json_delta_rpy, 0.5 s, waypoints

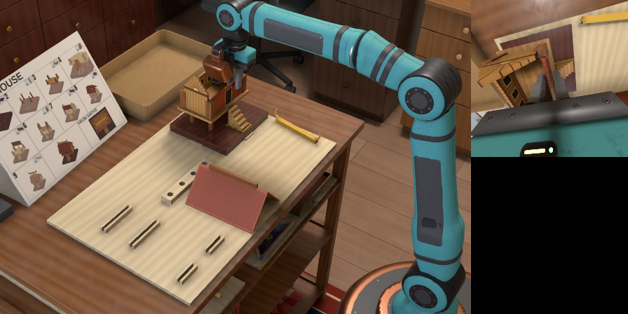R 744 -18 1012, 0 0 -100, -100 0 0, 18. Base. Camera -159 1347 2116, 42 -64 -64, -83 -56 2

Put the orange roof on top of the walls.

{"arm": {"position": {"x": -36.3, "y": 54.5, "z": 61.7}, "rotation": {"roll": -0.3, "pitch": -0.2, "yaw": -16.3}}, "base": {"forward": -0.1, "left": -0.2, "turn_left": 0.0}}
